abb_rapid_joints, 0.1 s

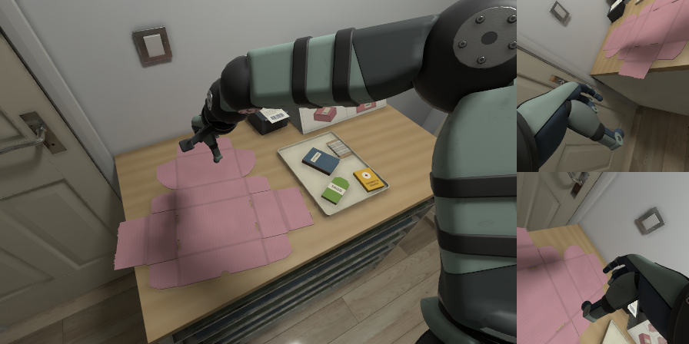R joints 138 10 48 96 36 -8 -19, 557 -13 242, 1 2 -100, 94 35 2, 42, tips 13 2 100, 13 75 100, 5 37 62, -8 34 55. L joints 145 13 -68 123 -68 -11 -58, 365 410 182, 1 -2 -100, -93 36 -1, 41, tips 13 -2 100, 13 -75 100, 5 -37 62, -8 -34 56. Torso joints 765. Base. Head -14 49. Camera 131 -19 635, 64 -16 -75, -25 -97 0
T_ROB_R: MoveAbsJ [138.1,9.5,47.8,96.3,35.7,-8.4,-19.2], vmax, fine, tool0;
T_ROB_R: g_MoveTo 41.7;
T_ROB_R: Set_thumb [13.0,1.6,100.4];
T_ROB_R: Set_index [13.1,75.0,99.8];
T_ROB_R: Set_middle [5.4,36.8,62.5];
T_ROB_R: Set_ring [-8.3,33.5,55.4];
T_ROB_L: MoveAbsJ [145.1,12.9,-68.4,122.8,-68.4,-11.5,-57.8], vmax, fine, tool0;
T_ROB_L: g_MoveTo 41.5;
T_ROB_L: Set_thumb [13.0,-1.9,100.4];
T_ROB_L: Set_index [13.1,-75.3,99.8];
T_ROB_L: Set_middle [5.4,-36.7,62.4];
T_ROB_L: Set_ring [-8.4,-34.1,55.9];
Set_torso [764.9];
Set_base [0.0,0.0,0.0];
Set_head [-14.3,48.7];

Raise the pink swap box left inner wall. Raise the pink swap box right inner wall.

T_ROB_R: MoveAbsJ [136.5,17.9,43.7,102.2,27.7,-5.7,-31.3], vmax, fine, tool0;
T_ROB_R: g_MoveTo 33.5;
T_ROB_R: Set_thumb [13.0,8.0,92.2];
T_ROB_R: Set_index [13.1,71.6,93.8];
T_ROB_R: Set_middle [5.3,36.5,63.0];
T_ROB_R: Set_ring [-8.3,33.5,55.3];
T_ROB_L: MoveAbsJ [142.1,14.3,-61.5,119.9,-68.3,-11.6,-61.6], vmax, fine, tool0;
T_ROB_L: g_MoveTo 33.2;
T_ROB_L: Set_thumb [13.0,-8.3,92.2];
T_ROB_L: Set_index [13.1,-71.4,93.8];
T_ROB_L: Set_middle [5.3,-36.4,63.0];
T_ROB_L: Set_ring [-8.4,-34.0,55.8];
Set_base [0.0,0.2,0.0];
Set_head [-14.2,48.7];
